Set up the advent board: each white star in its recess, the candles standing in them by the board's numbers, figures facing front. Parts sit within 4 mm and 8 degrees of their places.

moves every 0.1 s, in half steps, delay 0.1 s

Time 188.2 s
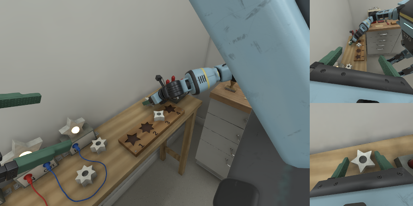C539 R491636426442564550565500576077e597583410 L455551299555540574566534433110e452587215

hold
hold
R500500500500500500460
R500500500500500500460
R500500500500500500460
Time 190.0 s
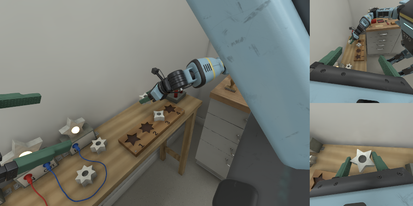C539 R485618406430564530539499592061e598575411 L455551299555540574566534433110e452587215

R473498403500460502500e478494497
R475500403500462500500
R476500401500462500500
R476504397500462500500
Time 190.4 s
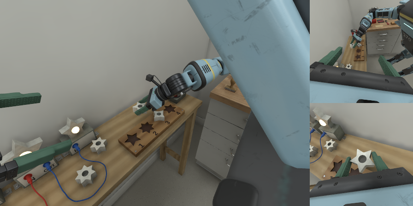C539 R480618385424564509511499599061e593574411 L455551299555540574566534433110e452587215

R475512393498462500500e453502488
R474522390498464500500e446506485
R480532410500472502500e452516484
R489540445500486502500e470526488
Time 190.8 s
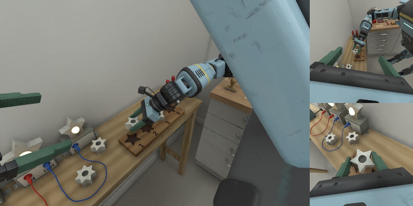C539 R474622362424564487483500599061e583575408 L455551299555540574566534433110e452586215

R495534476500494500500
R500522492
R500512498
hold
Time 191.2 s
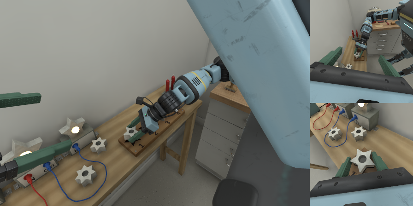C539 R473628357425564484479499598061e578579406 L455551299555540574566534433110e452587215

R500502502
hold
hold
hold
R500504498500498500500
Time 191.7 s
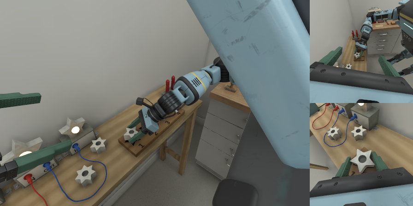C539 R473629357425564484479499598061e578580406 L455551299555540574566534433110e452587215

R500510498500496500500
R500516498
R500516500
R500514500
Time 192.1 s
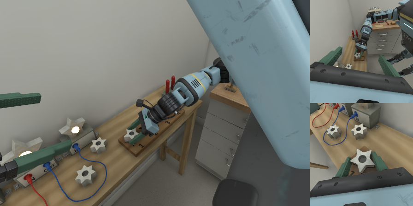C539 R473631356425564483477499597061e578581406 L455551299555540574566534433110e452587215

R500514498
hold
R500502500
hold
hold
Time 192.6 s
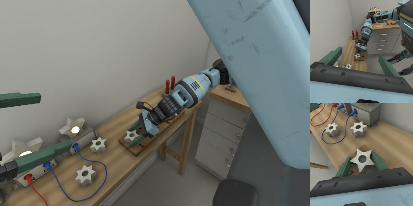C539 R473633356425564483477499597061e578583406 L455551299555540574566534433110e452587215

R502502500500500500510
R502502500500500500509
R500502500
hold
R500494500
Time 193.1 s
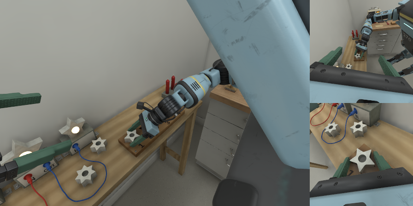C539 R473634356425564483477499597070e578583406 L455551299555540574566534433110e452587215

R500482500
R500468500
R500458500e499468504
R483460484500498500500e478468496
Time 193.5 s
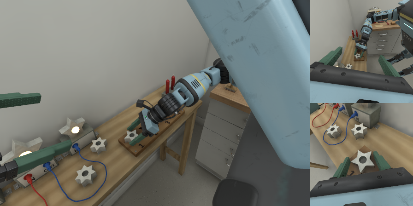C539 R473630356425564483477499597070e579581406 L455551299555540574566534433110e452587215

R456468454500494500500e447478481
R435480429500488500500e421488465
R429488420500486500500e415490456
R429492420500486500500
